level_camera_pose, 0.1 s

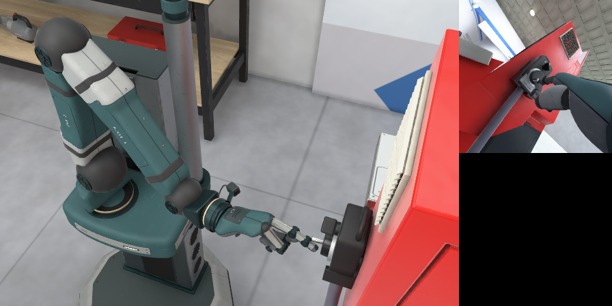R 100 742 437, 69 53 -48, 40 -84 -36, 0, tips 32 78 94, 28 109 122, 5 41 64. Camera 1798, -1 73 68, 100 1 0
R525685359569553452540416464000t500500500i500500500m500500500

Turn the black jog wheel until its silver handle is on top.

R526684363571553453541416465000t500501501
